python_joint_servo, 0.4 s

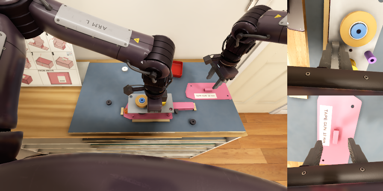R joints 116 40 -131 89 -67 20 -151, 539 -276 102, 0 0 -100, 95 30 0, 50. L joints 109 12 -110 112 -69 11 105, 374 -6 98, 0 0 -100, 99 11 0, 12. Torso joints 748. Base. Camera 126 5 584, 53 6 -85, 10 -99 0
right.servo_j([2.029, 0.698, -2.287, 1.555, -1.161, 0.348, -2.641])
right.gripper.move(0.050)
left.servo_j([1.905, 0.207, -1.914, 1.948, -1.196, 0.200, 1.834])
left.gripper.move(0.012)
torso.move(0.748)
base.move(0.000, 0.000, 0.000)

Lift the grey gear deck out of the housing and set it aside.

right.servo_j([2.026, 0.629, -2.182, 1.751, -1.176, 0.297, -2.432])
right.gripper.move(0.045)
left.servo_j([1.990, 0.346, -1.939, 1.950, -1.219, 0.280, 1.692])
left.gripper.move(0.000)
